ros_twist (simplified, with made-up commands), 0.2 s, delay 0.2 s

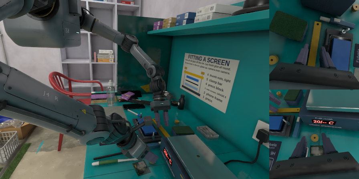R 418 -286 799, 63 29 -72, 42 -91 0, 46. L 526 -68 785, 10 -49 -87, -98 -21 0, 35. Base. Camera 319 -706 1185, 8 95 -31, 100 -7 4

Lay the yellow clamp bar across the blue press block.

right_twist: {linear: {x: 0.000, y: 0.000, z: 0.000}, angular: {x: 0.00, y: 0.00, z: 0.00}}
right_gripper: {position: 0.046}
left_twist: {linear: {x: 0.002, y: -0.004, z: -0.015}, angular: {x: 0.00, y: 0.00, z: 0.00}}
left_gripper: {position: 0.035}
cmd_vel: {linear: {x: 0.000, y: 0.000}, angular: {z: 0.00}}
